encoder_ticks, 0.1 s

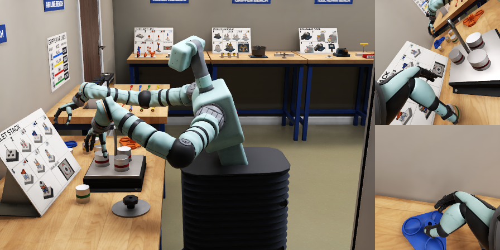R joints 82 47 -36 63 76 -70 77, 783 -215 123, 18 49 -85, 93 -36 -1, 45, tips 13 11 104, 18 68 105, 3 68 105. L joints 43 85 -1 109 129 -91 13, 515 326 172, 0 0 -100, -68 73 0, 81, tips 13 10 103, 18 -89 104, 3 -90 105. Torso joints 116. Base. Camera 225 1801 707, -2 -96 -28, -100 2 0
2978,2587,1642,2770,2913,1248,2925,45,13,11,104,18,68,105,3,68,105,2535,3012,2037,3283,3512,1014,2198,81,13,10,103,18,-89,104,3,-90,105,116,0,0,2048

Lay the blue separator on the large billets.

2980,2542,1633,2708,2829,1321,2968,44,13,11,104,18,67,105,3,68,105,2534,3012,2038,3284,3513,1014,2197,81,13,10,103,18,-89,104,3,-90,105,116,0,0,2048
